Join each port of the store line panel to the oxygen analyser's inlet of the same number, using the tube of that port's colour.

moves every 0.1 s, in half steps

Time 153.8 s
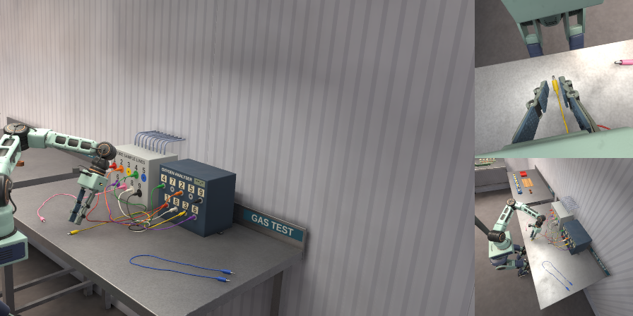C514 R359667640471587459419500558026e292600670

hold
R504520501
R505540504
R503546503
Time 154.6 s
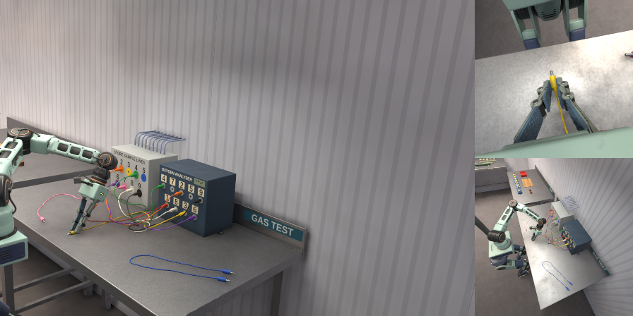C514 R360677640471587459419500558013e294604671

R500500500
hold
hold
hold
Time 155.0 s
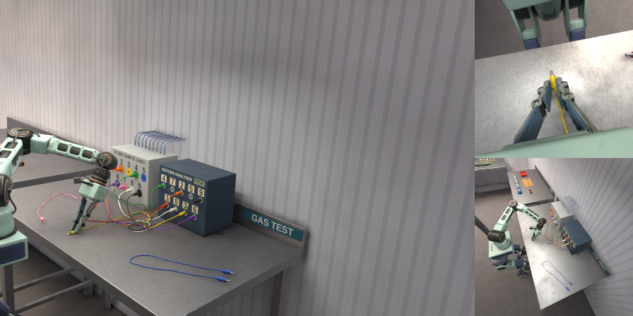C514 R360677640471587459419500558012e294604671

R500496500
R501480502
R502460507500498500500e495488496
R506442531500482500500
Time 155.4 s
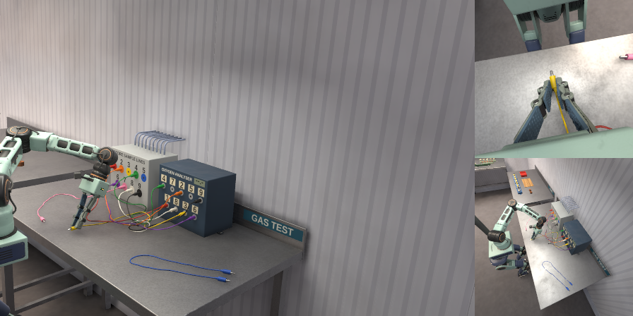C514 R360671642472587459417500556012e293602671

R509434557500462500500
R511442570500438500500
R512458568500422500500
R510466567500414500500e437480474
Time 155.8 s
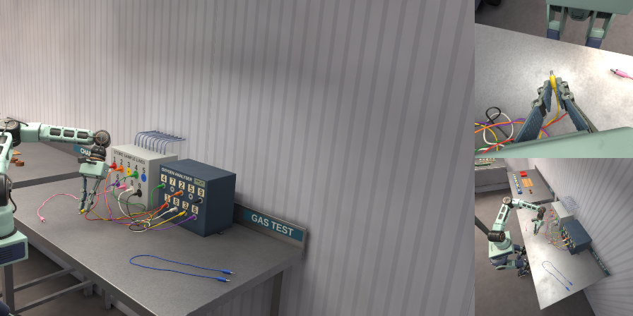C514 R363660657495587450400499510012e285596667

R508470565500412500500e436480469
R511470562500414500500e438474463
R511470562502414501500e443468459
R511472562502412499500e445464453
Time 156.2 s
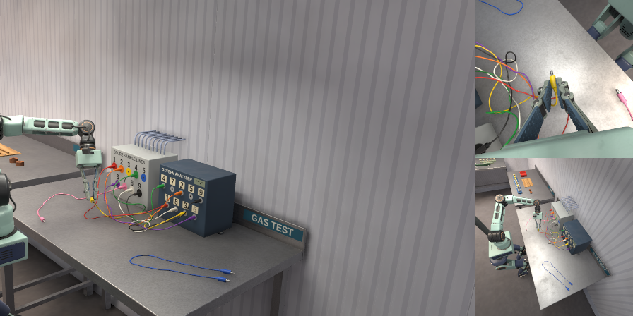C514 R365653670526587458416499446012e272590659

R511472562502412499500e452458449
R511470563501412498500
R511470563500412500500
R511470562500412500500
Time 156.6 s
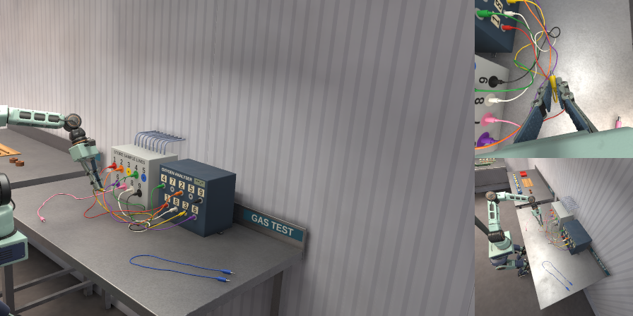C514 R367647684547587483467500406012e264579647

R511470562502412501500
R511470563502412499500
R511470563502412499500e552408436
R513468564500414500500
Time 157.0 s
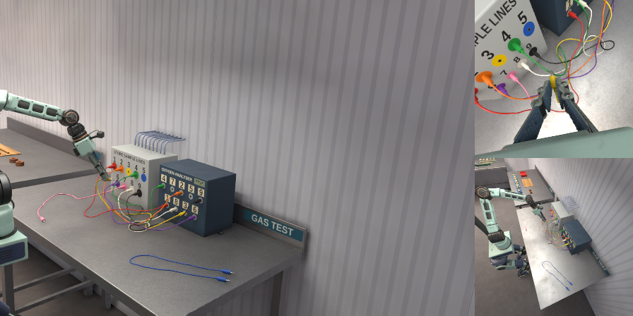C514 R369640698547587516533500405012e270560633

R514468566500416500500
R517466580502426501500
R519466585502442501500
R519494570502466501500
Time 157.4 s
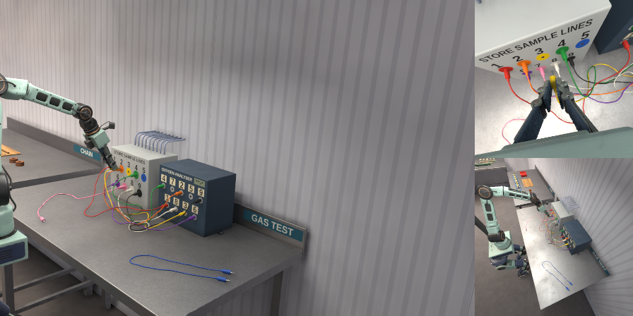C514 R373634715533587537574500433012e292547627

R518526547502486501500
R515540529
R513538518
R508524509
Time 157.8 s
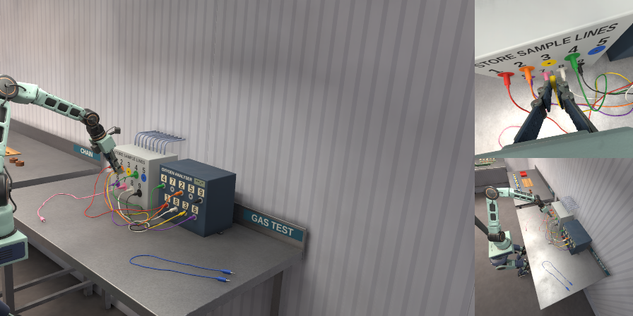C514 R376641721532587538576501435012e297550634

hold
hold
hold
R505500506498498499500
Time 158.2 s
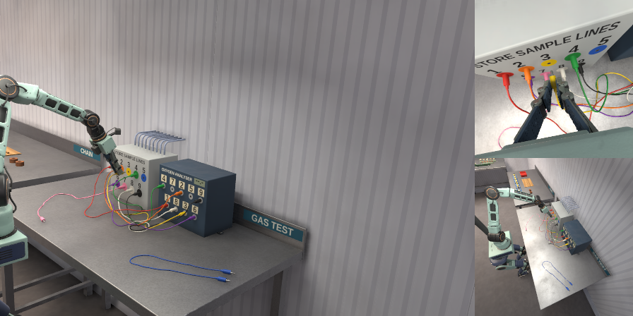C514 R376642721532587538576501435012e297551635

R509502511498496499500
R513502514
R513500514
R512498516
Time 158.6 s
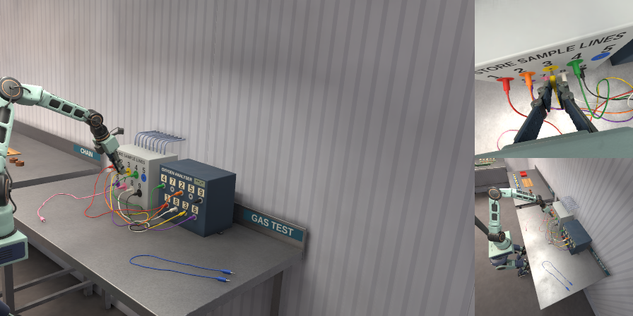C514 R379642724532587538577500436012e299552637

R514500517
R520500524e509520526
R529500531
R534500535
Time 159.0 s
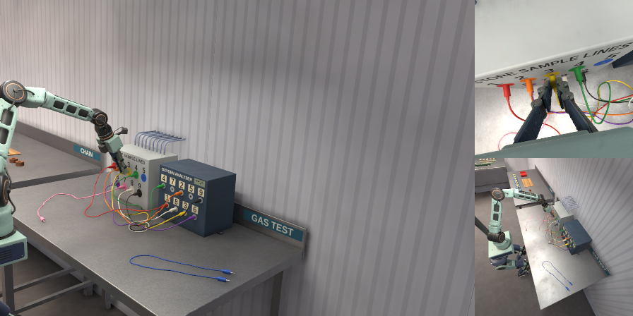C514 R381642727529589536577500436012e302556642

R533498537
R532500534
R527500529
R516500517
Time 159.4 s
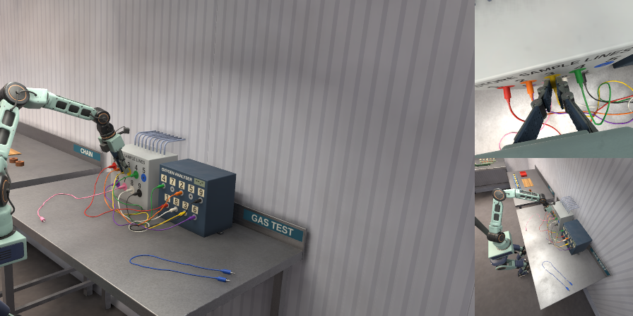C514 R382642728529589535577500436012e303558644

R505500504
R501500498
R499498496
R499498496
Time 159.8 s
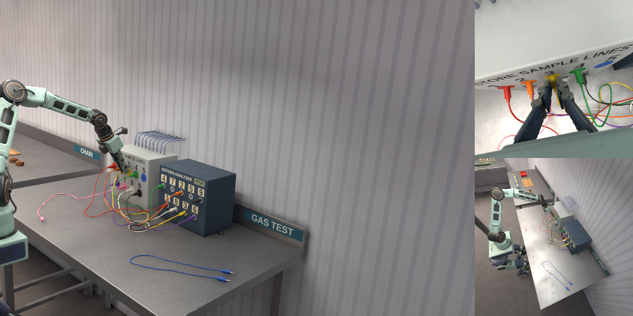C514 R382642728531587538577500436012e301555641

hold
hold
Re504494495
Re517486484
Re530480475
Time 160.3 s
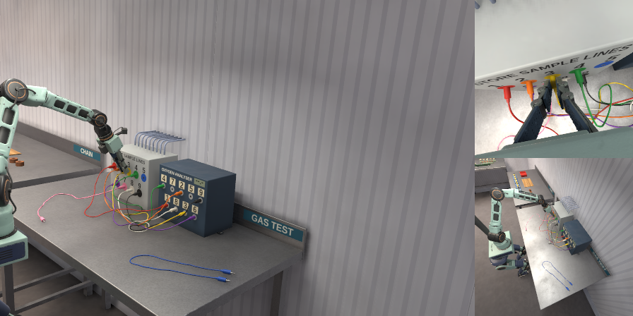C514 R382642728532587538577500436012e303554640

Re535478473
Re536480475
Re534482474
Re534486476
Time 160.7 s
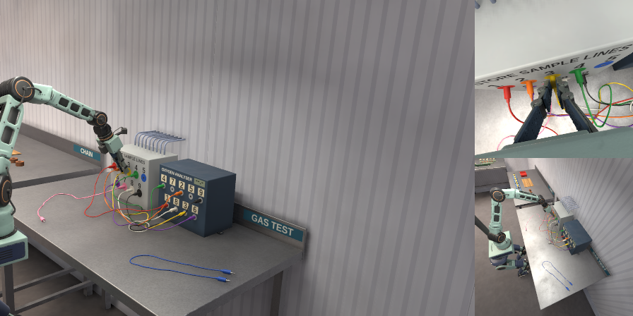C514 R381642728532587538577500436012e310550635

Re533488478
R499498496500500500514e526490482
Re513494489
R499496496
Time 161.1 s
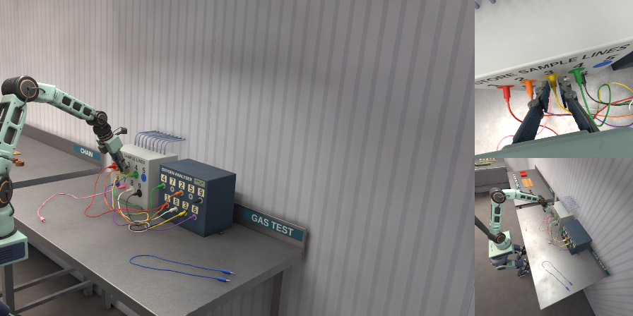C514 R381642727532587538577500436027e316548632

hold
R499498498
R497494497
R493486494
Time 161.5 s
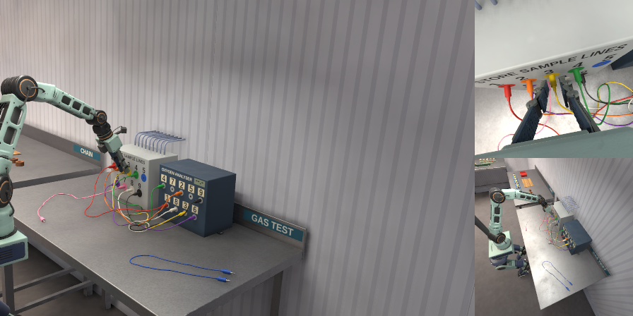C514 R381641727532587538577500436026e315548631

R489476488
R478466475500502500500
R460460459
R439478443500514500500
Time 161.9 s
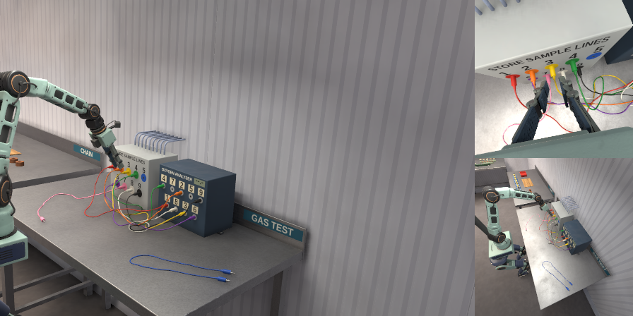C514 R374633720533587538576500435026e312544623

R425510428500534500500
R413534425498554501500
R415540426498568501500
R422540430498576499500
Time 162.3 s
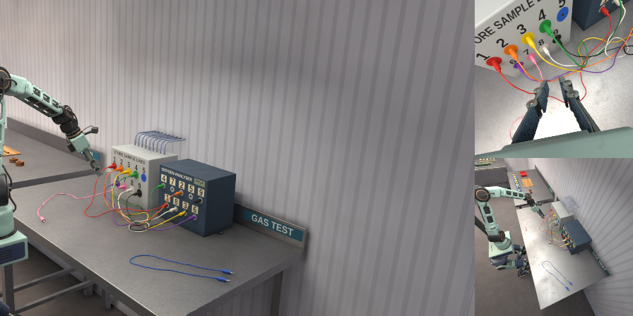C514 R357640704544587522543501410026e301540614

R423540428498578499500
R420540429498578499500e429524523
R419540427498578499500e428528527
R418540429498578499500
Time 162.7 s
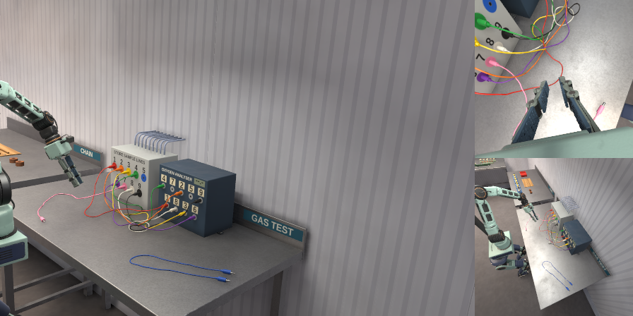C514 R340648688550587494487500401026e286545617

R419542427500580500500
R419544427499578502500
R419544427498578501500
R424546432498566501500
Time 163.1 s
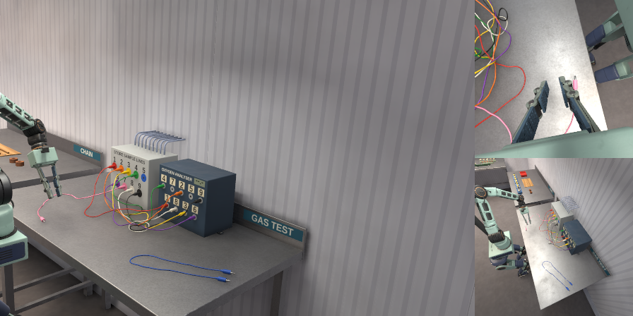C514 R323657672539586468435501424026e276550622

R432554441499548502500
R450552457499530502500
R478538481
R495522496
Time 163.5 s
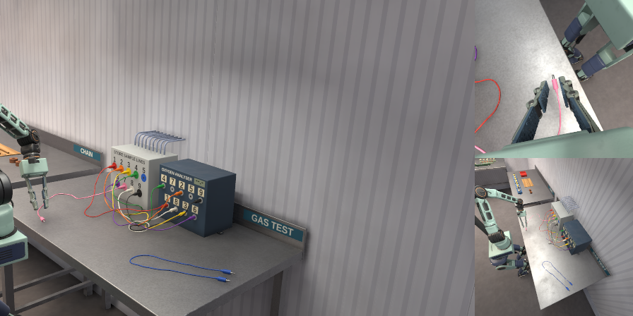C514 R315667664532586461423501437026e271554624

R500510500
hold
hold
hold
R502520501500502500500
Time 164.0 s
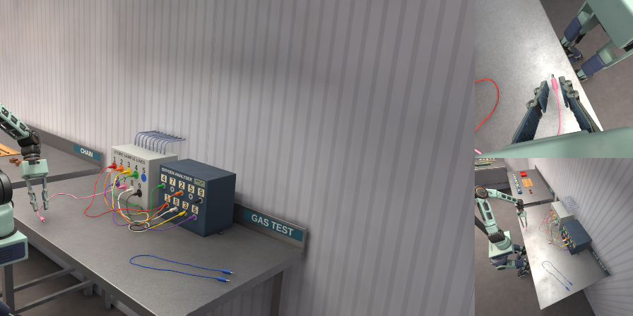C514 R315667664532587461423500437026e271554625

R504540501
R504546501
R502540501500500500474
R500524500
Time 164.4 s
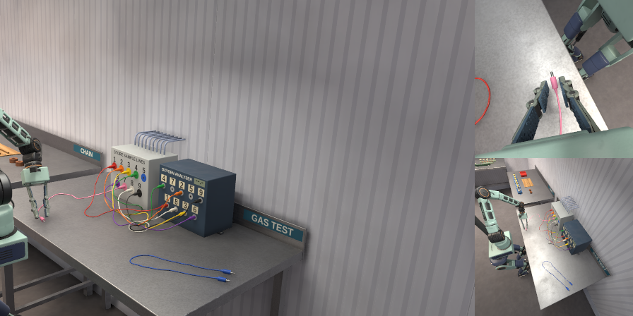C514 R315676665532586461422500437025e269559630

hold
hold
hold
R500500500
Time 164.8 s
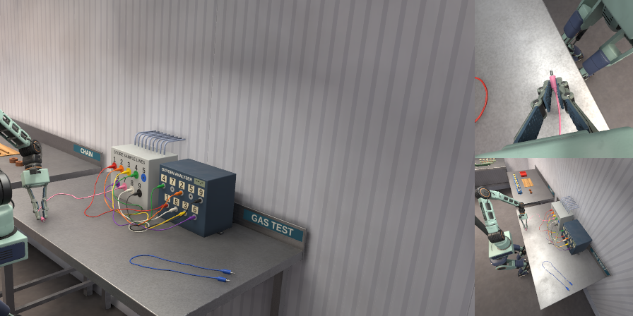C514 R315677665532586461422500437013e268559631

R500496500
R502480501
R508460500
R537444500500494500500
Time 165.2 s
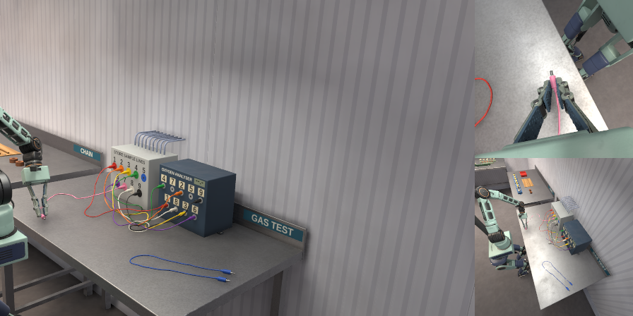C514 R316673665532587461422500437012e270557628

R570438501500486500500
R598446501498470499500
R614456502498456499500
R618460503501444498500
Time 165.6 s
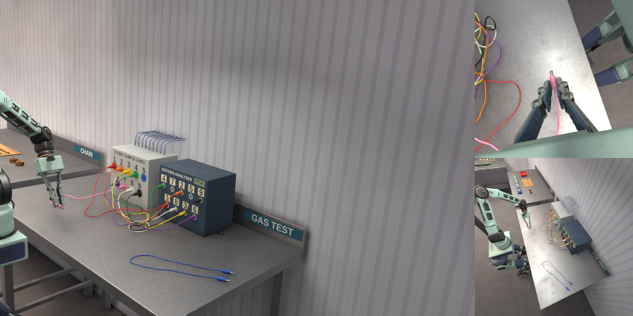C514 R335661665538587468437499422012e280549623

R618462503501438498500
R618464503501436498500
R618464503501436498500
R616464502501438498500
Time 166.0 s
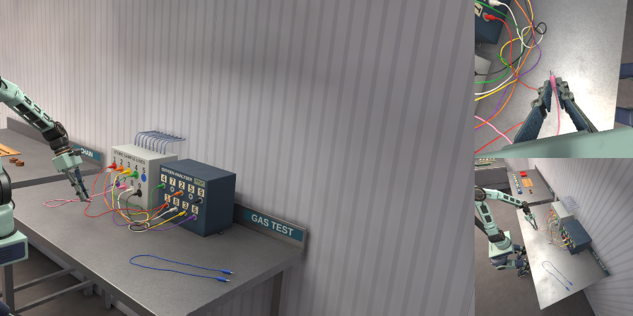C514 R361653666548587489479500402012e296540610

R618464503501438498500
R613466503501440498500
R605468503501442498500
R591472503501450498500
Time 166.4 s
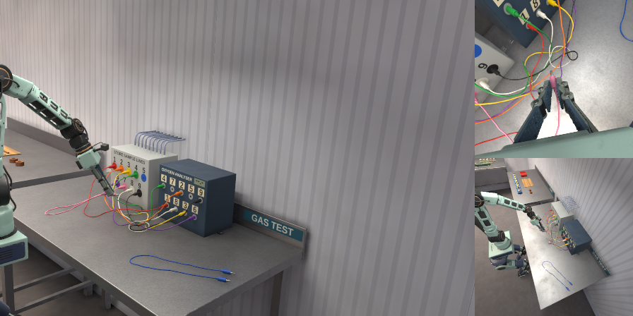C514 R385646666547587511524500403012e311536598

R579474502501458498500
R570478503501464498500
R568480503501464498500
R568480503501464498500
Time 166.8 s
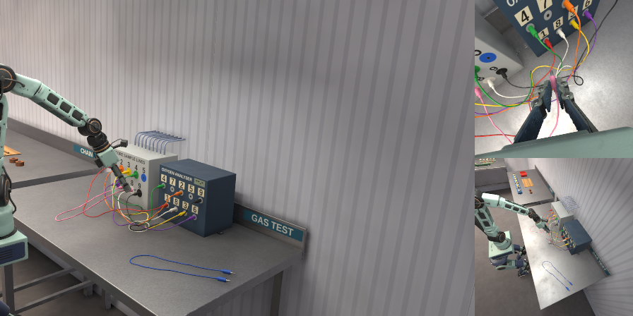C514 R401641667542587525550500414012e314536599

R570478501501466498500
R572478502500466500500
R589476503500468500500
R607474504501472498500
